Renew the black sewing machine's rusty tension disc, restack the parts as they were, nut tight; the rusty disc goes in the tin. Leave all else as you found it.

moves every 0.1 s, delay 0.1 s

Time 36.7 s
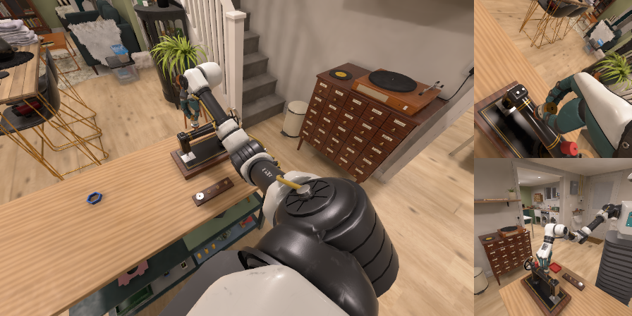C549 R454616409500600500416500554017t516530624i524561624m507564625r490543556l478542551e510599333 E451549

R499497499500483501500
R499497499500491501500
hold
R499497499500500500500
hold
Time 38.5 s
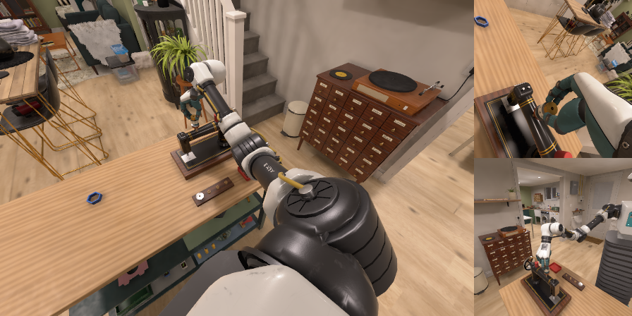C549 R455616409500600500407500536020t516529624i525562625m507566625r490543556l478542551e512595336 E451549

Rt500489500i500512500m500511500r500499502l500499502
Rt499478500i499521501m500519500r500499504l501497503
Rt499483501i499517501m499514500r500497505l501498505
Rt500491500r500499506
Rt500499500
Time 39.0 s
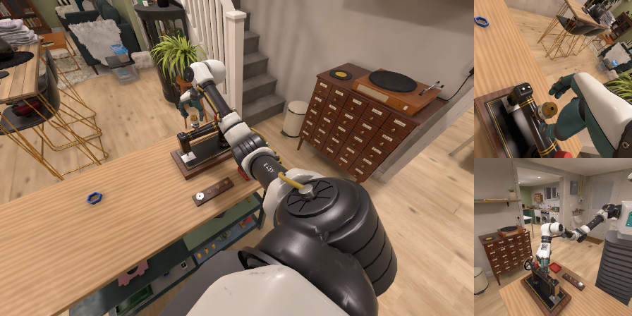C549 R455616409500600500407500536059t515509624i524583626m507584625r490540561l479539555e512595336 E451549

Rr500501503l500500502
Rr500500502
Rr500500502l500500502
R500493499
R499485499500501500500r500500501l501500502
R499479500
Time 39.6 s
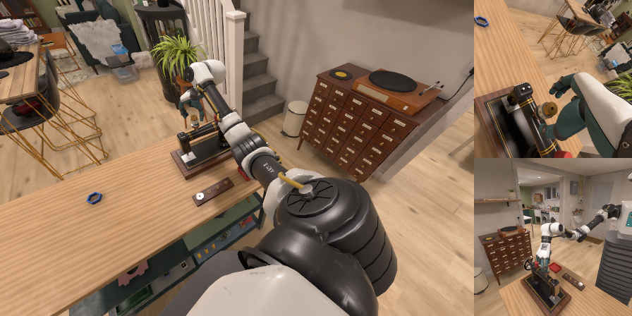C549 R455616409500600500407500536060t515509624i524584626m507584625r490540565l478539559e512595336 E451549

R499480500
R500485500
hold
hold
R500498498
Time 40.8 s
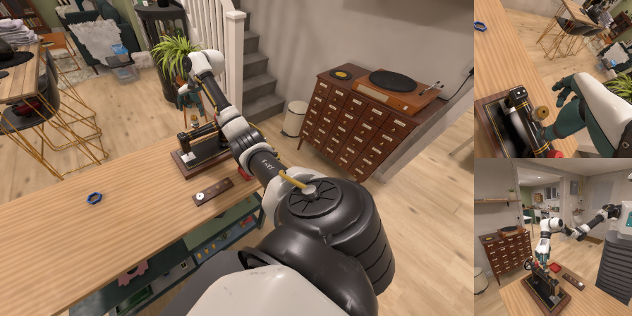C549 R454609410500600500407500536064t515496625i518599626m505552602r490540566l479539560e510591337 E451549

Rm501496481
hold
Rm500500496
hold
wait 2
R500506498t500513502i500486502
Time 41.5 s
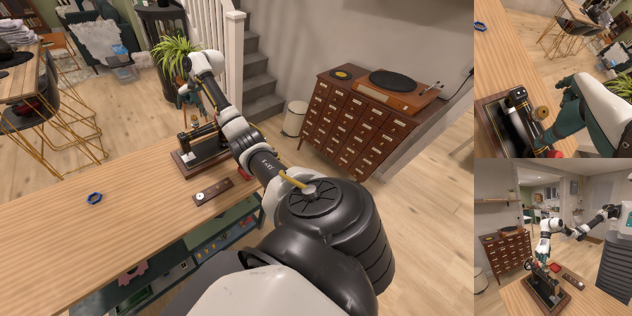C549 R454609410500600500407500536072t515488623i515605624m506543574r490540566l479539560e510591337 E451549

R500513498t500516502i500482502
R500517498t500514501i500485501
R500514499t500509500i500490500
R500508498t500508500i500496500
R500502498t500504500i500497500
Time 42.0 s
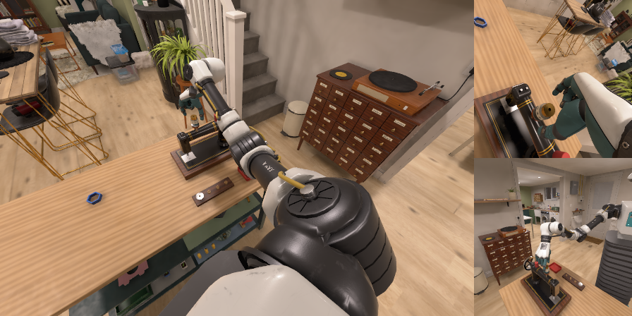C549 R454616410500600500407500536043t515506625i515585626m506543574r490540566l479539560e510594336 E451549

Rt500502500
Ri500497500
Rt501512499i501486499m500500498r500500498l500500498
Rt500504500i500494500m500500499r500500499l500500499
Rt500499500i500504500m500500501r500500501l500500501
R505499497i499509500r500500501l500500501
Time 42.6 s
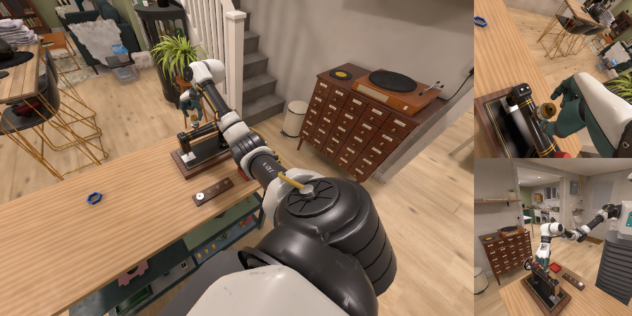C549 R454616410500600500407500536029t515515625i516575625m506543573r490540565l479539559e511594336 E451549

R514500494m500500501
R519500489
R517499484
R512498483
R510498485
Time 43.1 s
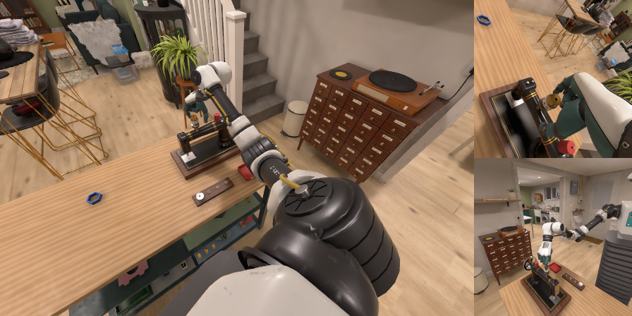C549 R461617405499600500407499537041t515511625i514590625m506543574r490540566l479539560e521599334 E451549

R511498490i501491501
R513498494i500489501
R514499500i500488500
R514499506i499490500
R512499512i498493500
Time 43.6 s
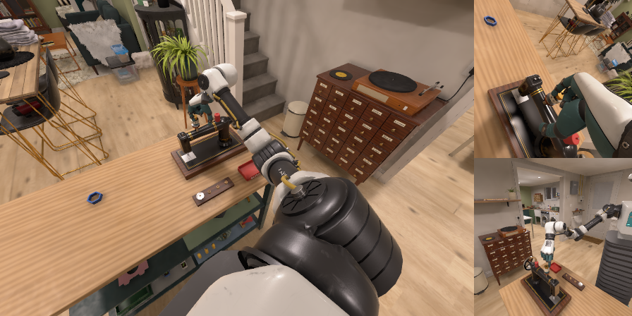C549 R465617403500600500407500536037t515511625i517581626m506543574r490540566l479539560e527600335 E451549

R507498516i498498500
R500498515i499502500
R493498511i499505500
R490498505i500506500
R487497500i500507500
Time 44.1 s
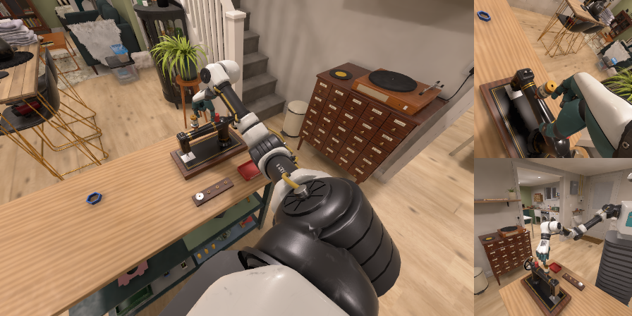C549 R466617410500600499407500537034t515511625i515577626m506543574r490540566l479539560e524596336 E451549

R486498494i500508500
R486498489i501509500
R488498484
R491498481i503503500
R499498482i504496500
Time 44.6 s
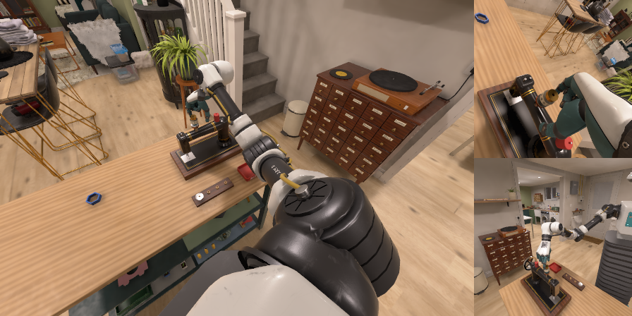C549 R461617407500600500407500537042t515511625i513591625m506543574r490540566l479539560e520597335 E451549

R506498485i503493500
R511499491i501493500
R512499496i500493500
R513499501i500494500
R513498506i499493501
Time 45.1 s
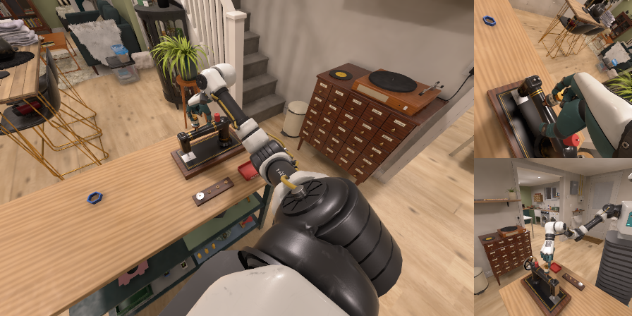C549 R464617403500600500407500536039t515511625i518586625m506543574r490540566l479539560e526600335 E451549

R511498511
R508498516
R501499516i497501500
R494499513i497504500
R489498506i497504499
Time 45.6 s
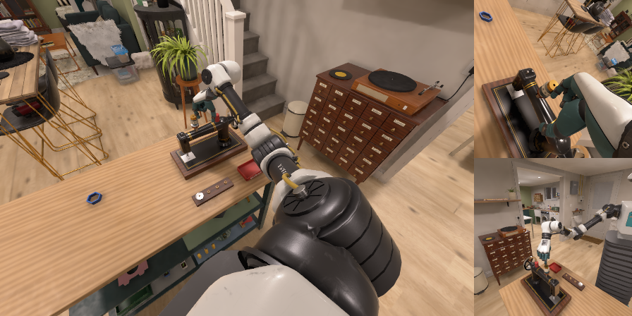C549 R467617409500600499407500536034t515511625i516577626m506543574r490540566l479539560e526597336 E451549

R486497500i497507499
R485497494i498508500
R486498490i499509500
R489498486i500506500
R493499482i501501500
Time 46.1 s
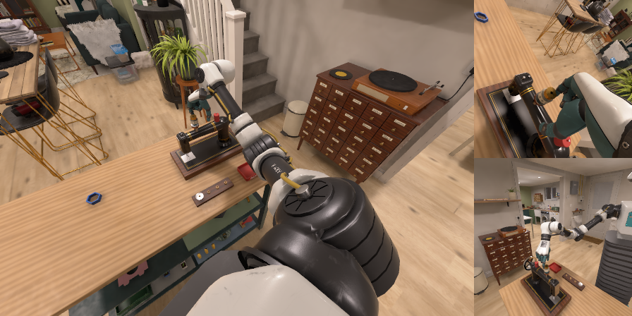C549 R462617408500600500407500537040t515511625i512588625m506543574r490540566l479539560e520596336 E451549

R500498483i502496500
R506498485i503493501
R511498490i503491501
R513499495i502489501
R514499500i501488500
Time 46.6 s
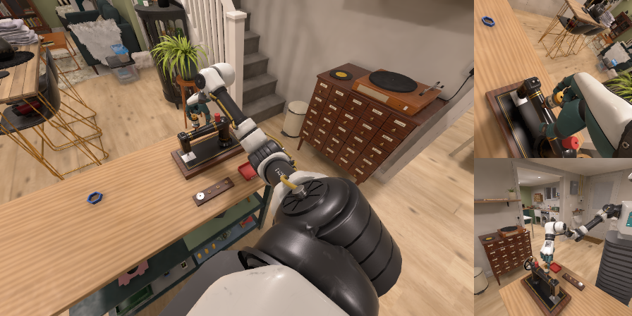C549 R463616403499600500407500536041t515511625i517589625m506543574r490540566l479539560e526600335 E451549

R514498506i499489500
R512499511i499492500
R507498515i498497500
R500499515i498502500
R494498512i497503500
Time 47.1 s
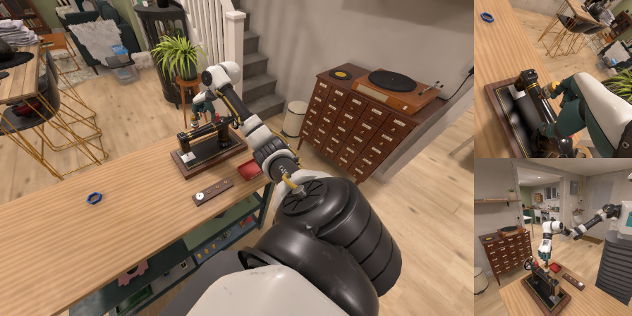C549 R467617407500600500407500536034t515511625i517576625m506543574r490540566l479539560e527598336 E451549

R490498506i498505500
R487498500i499507500
R486497494i499508500
R487498489i500509500
R490498485i501506500
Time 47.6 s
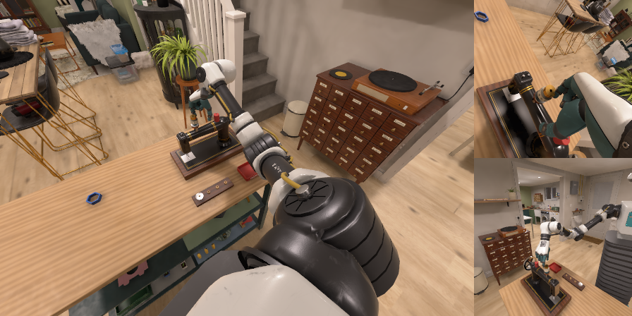C549 R462616409500600500407500537039t515511625i512586625m506543574r490540566l479539560e520596336 E451549

R493498482i502501500
R500498483i503496500
R506498485i503493501
R511498490i502492501
R514498495i501490501
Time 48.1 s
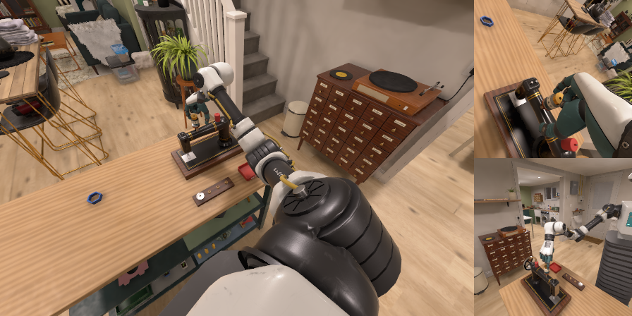C549 R462616404500600500407500537041t515511625i516590625m506543574r490540566l479539560e523599335 E451549

R514499500i500490500
R514499506i499491500
R512499511i499493499
R509499516i498497500
R502499516i498501500
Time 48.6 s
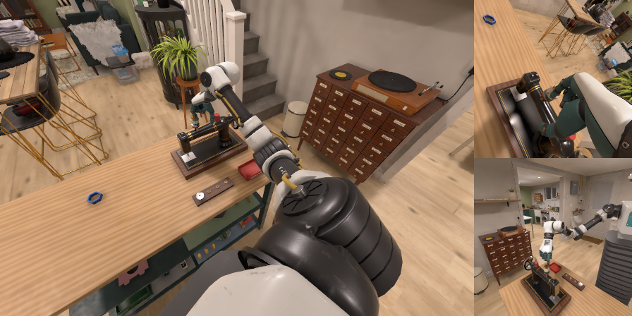C549 R467616406500600500407500536034t515511625i518577625m506543574r490540566l479539560e528598336 E451549

R495499512i497504500
R489499506i497505500
R486498500i497506500
R486498494i498508500
R487498489i500509500
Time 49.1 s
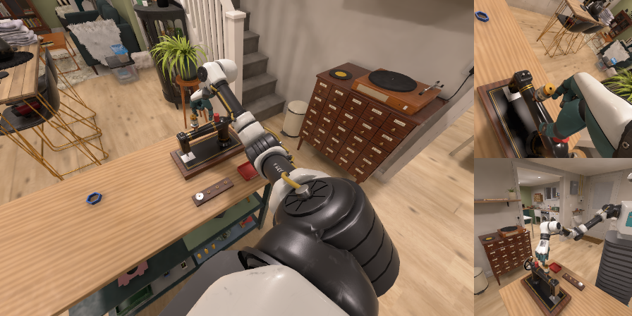C549 R464616410500600500407500537035t515511625i513579625m506543574r490540566l479539560e521595337 E451549

R487498489i500506500
R485498493i502501500
R488497498i502497500
Ri502497500
R499499500i501497500
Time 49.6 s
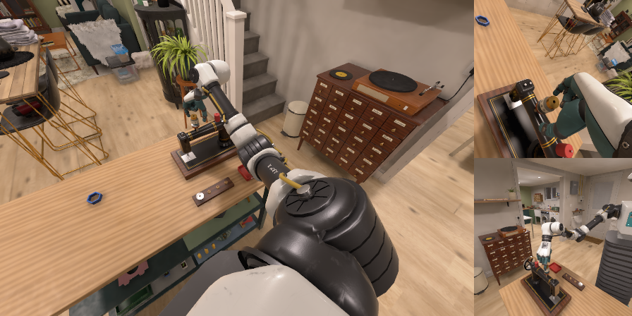C549 R458616408500600500407500537039t515511625i514586625m506543574r490540566l479539560e516596336 E451549

hold
hold
R506497491
R510497484
R513497482
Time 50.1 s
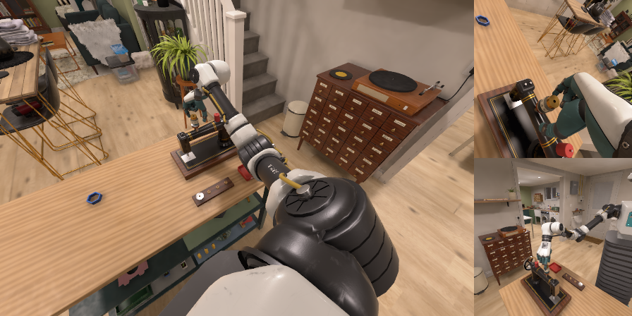C549 R460616406500600500407500536040t515511625i515587625m506543574r490540566l479539560e519598335 E451549

R512498486i501496501
R513498492i501492501
R514498497i500490501
R515498503i499489500
R514499509i498491500
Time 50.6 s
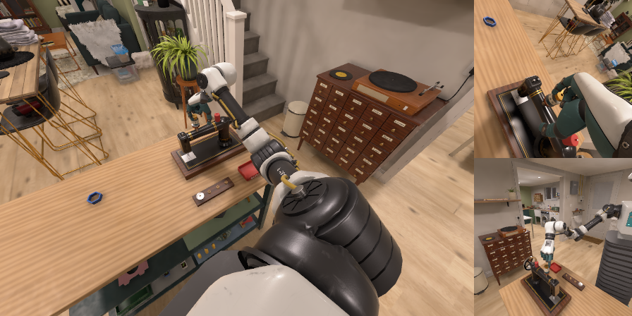C549 R464616403499600500407500536039t515511625i518586626m506543574r490540566l479539560e526599335 E451549

R510499515i498493500
R505500517i497499500
R497499513i498501500
R492498508i498504499
R488497502i499505500
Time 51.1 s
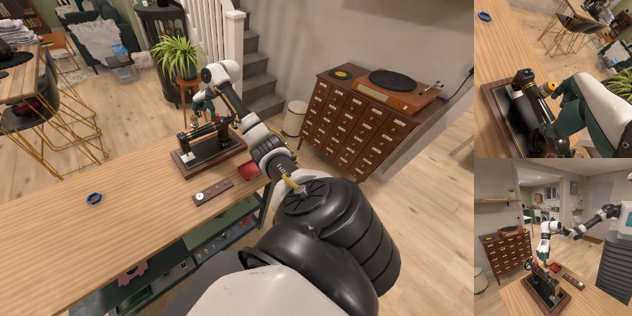C549 R466616409500600499407500536034t515511625i514577625m506543574r490540566l479539560e523596336 E451549

R486497497i500507500
R486498492i500509500
R488498487i501508500
R490499482
R495498480i503499500
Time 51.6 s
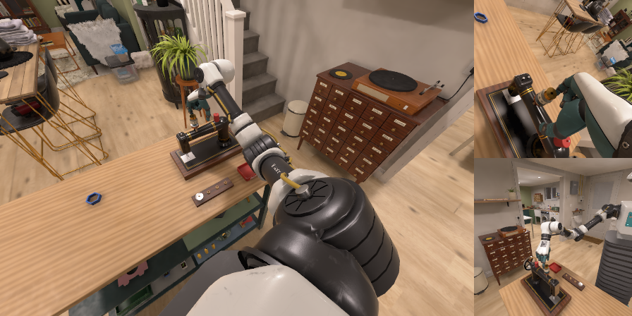C549 R461616408500600500407500537041t515511625i512590625m506543574r490540566l479539560e519596335 E451549

R502498483i504494501
R509498488i503492501
R513499494i502492500
R514499498i500492500
R513499503
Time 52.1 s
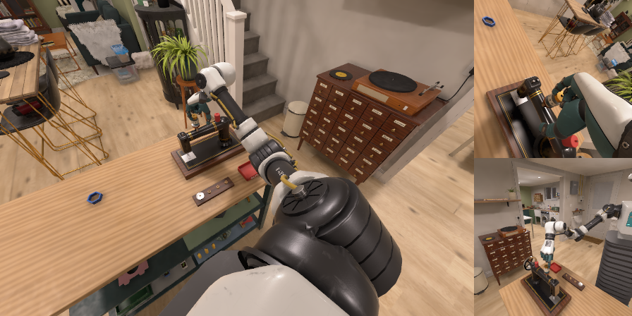C549 R463616403500600500407500536040t515511625i518587625m506543574r490540566l479539560e525599335 E451549

R512499508i498495500
R508499513
R503499514i498502500
R496498512i498504500
R491498508i498505500
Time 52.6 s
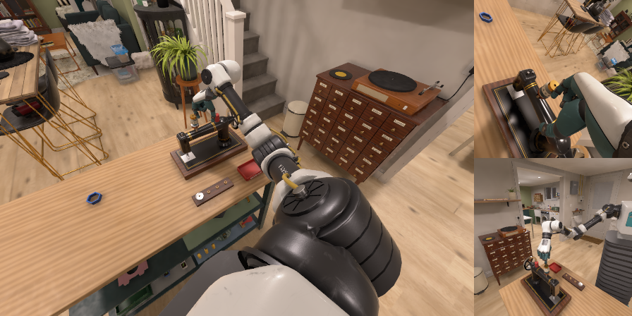C549 R467616408500600500407500536035t515511625i516578625m506543574r490540566l479539560e526597336 E451549

R488498503i499505500
R486498498i500506500
R487498492
R490498487i502502500
R494498483i503498501
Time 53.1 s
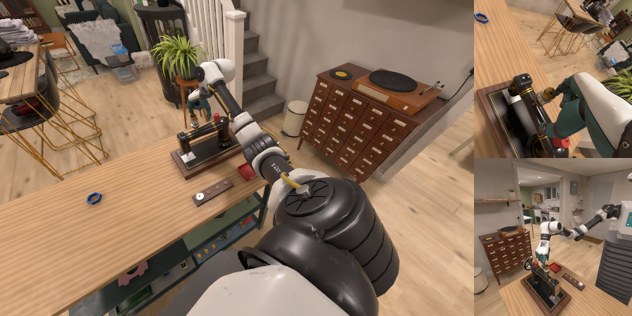C549 R462616409500600500407500537040t515511625i513588625m506543574r490540566l479539560e520596336 E451549

R499498484i503494501
R504499486i502492501
R509498489i500491500
R512499493
R514498498i499494500
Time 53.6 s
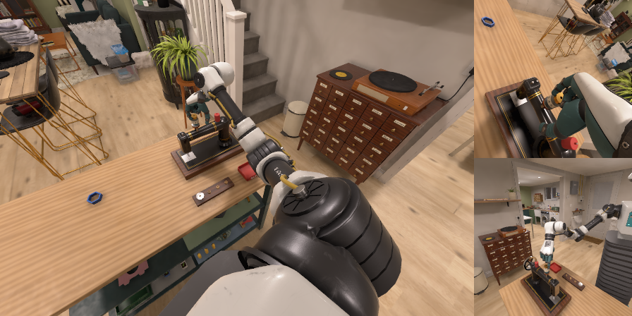C549 R462616403500600500407500536038t515511625i517584626m506543574r490540566l479539560e523599335 E451549

R513498504i498497500
R512498508i498500500
R507499511i498503500
R503499513i498505500
R497498512i499505500
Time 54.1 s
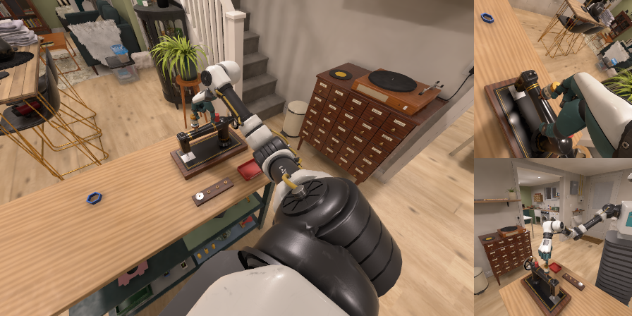C549 R467616407500600500407500536035t515511625i515578626m506543574r490540566l479539560e526597336 E451549

R492498509i499506500
R488498503i500506499
R486498498i500506499
R487498492
R488498489i502501500
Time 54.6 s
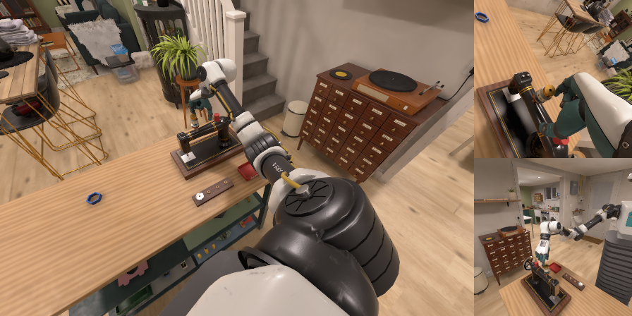C549 R463616410500600500407500537039t515511625i513587624m506543574r490540566l479539560e521595336 E451549

R485498493i502497501
R481498501i503495501
R482498505i502495501
R488499503i500498500
hold
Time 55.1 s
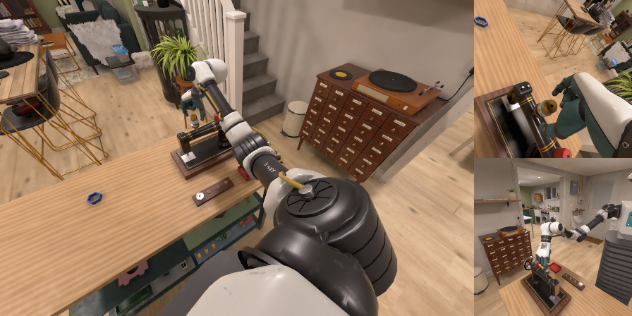C549 R455616410500600499407500536038t515511625i516584625m506543574r490540566l479539560e512594336 E451549

R499498499
hold
hold
hold
Rt500510499i500488500
R500498498
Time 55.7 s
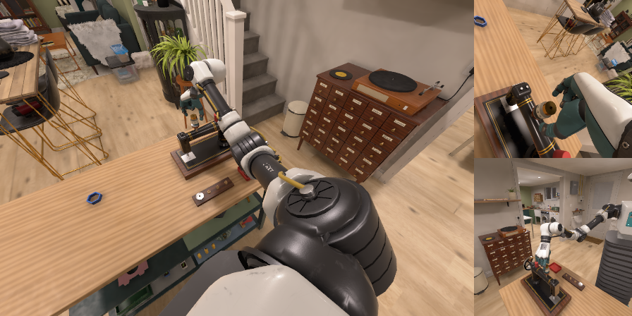C549 R455616410500600500407500536038t515511625i515584625m506543574r490540566l479539560e511594336 E451549

Rt500510500i500488500
Rt500509500i500488500
Rt500509500i500489500
Rt500510500i500495500
Rt499500500i500500499
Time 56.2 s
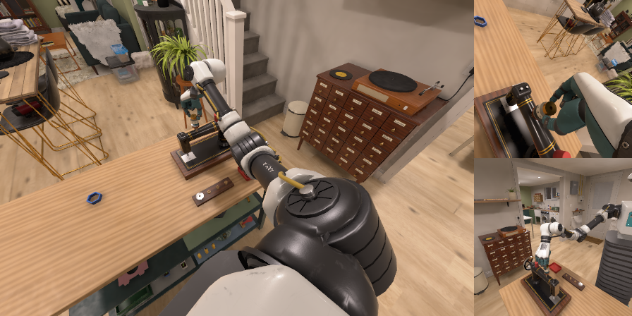C549 R455616410500600500407500536013t515526624i515565626m506543574r490540566l479539560e511594336 E451549

Rt500502499i501494498m500500499
Rt501505498i502489497m500500497r500500497l500500498
Rt501509497i501488497l501500497
R500497498m500500497r500500497
R501495498i501490498m500500497r500500497l501501497
